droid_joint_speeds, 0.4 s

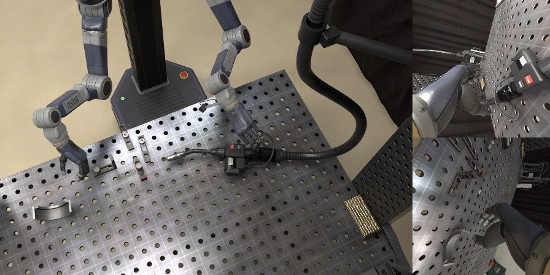R joints 29 50 18 75 16 -99 -117, 553 -506 1007, 41 -50 -76, 46 84 -30, 32, tips 15 23 125, 21 70 125, 4 71 125, -12 71 122, -28 73 110. L joints 10 47 -48 77 -16 -71 14, 677 142 1000, 37 53 -76, -92 29 -25, 76, tips 15 -1 125, 21 -92 126, 4 -92 125, -12 -93 122, -28 -94 108. Torso joints 621. Camera 1276 -364 2668, -36 19 -91, 41 91 3

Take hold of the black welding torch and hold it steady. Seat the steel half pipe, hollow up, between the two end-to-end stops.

[0.11, 0.16, -0.26, -0.48, -0.06, 0.13, -0.57, 0.67, 0.000, 0.000, 0.000, 0.000, 0.000, 0.000, 0.000, 0.000, 0.000, 0.000, 0.000, 0.000, 0.000, 0.000, 0.000, -0.05, 0.01, -0.09, -0.29, -0.05, 0.20, 0.12, 0.21, 0.000, 0.000, 0.000, 0.000, 0.000, 0.000, 0.000, 0.000, 0.000, 0.000, 0.000, 0.000, 0.000, 0.000, 0.000, 0.000]
